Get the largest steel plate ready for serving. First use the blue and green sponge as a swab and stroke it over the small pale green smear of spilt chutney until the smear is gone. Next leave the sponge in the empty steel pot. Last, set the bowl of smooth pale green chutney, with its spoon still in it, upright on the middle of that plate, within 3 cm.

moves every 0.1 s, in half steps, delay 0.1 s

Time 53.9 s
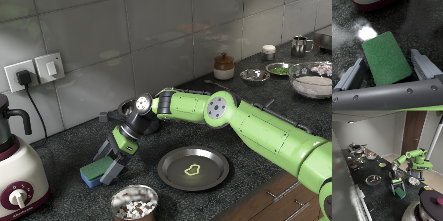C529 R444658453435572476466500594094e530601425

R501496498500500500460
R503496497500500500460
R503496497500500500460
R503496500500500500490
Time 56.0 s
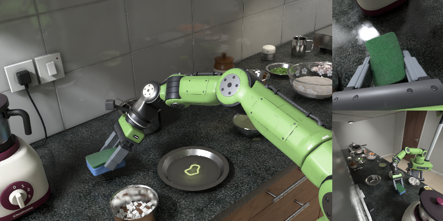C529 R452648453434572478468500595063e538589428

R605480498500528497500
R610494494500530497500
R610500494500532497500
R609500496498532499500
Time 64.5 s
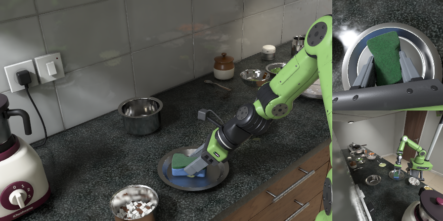C529 R508657452433572520528500596047e582562426

R519500477e520500498
R524500499
R525500520
R521500538
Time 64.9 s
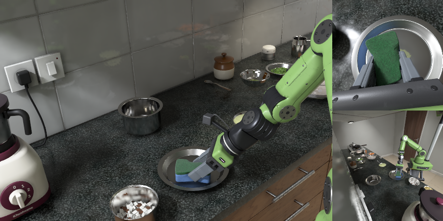C529 R511657447433572520528500596047e586562425

R515500545
R504500542
R496500533
R495502519
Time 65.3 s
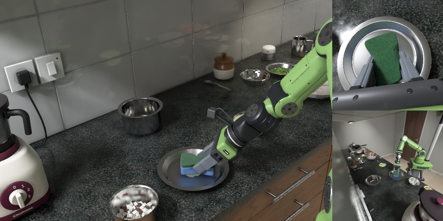C529 R514657455433572519528500596047e587563426

hold
R500500503
hold
hold
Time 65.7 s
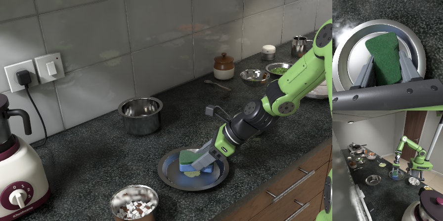C529 R514657458433572519528501596047e587564426

hold
hold
hold
hold
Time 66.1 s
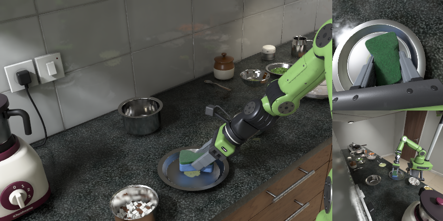C529 R514657458433572519528501596047e587564426

hold
hold
hold
hold
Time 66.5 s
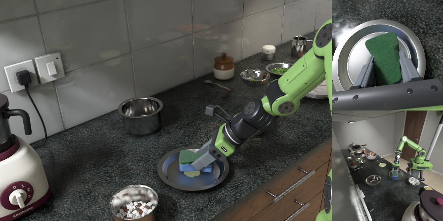C529 R514657458433572519528501596047e587564426

hold
hold
R499486502
R496468505
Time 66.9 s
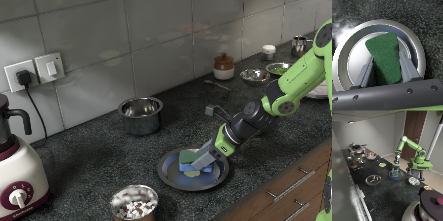C529 R514657458433572519528500596047e587564426

R490440512500502500500
R484416520502504501500
R472408534502508501500
R462412549502514501500
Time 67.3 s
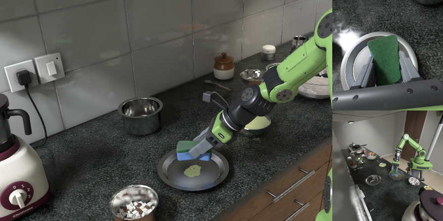C529 R512646461433572521530500595047e585556421

R454422563503518503500
R446432572505522504500
R440450580505524504500
R438470586505526507500
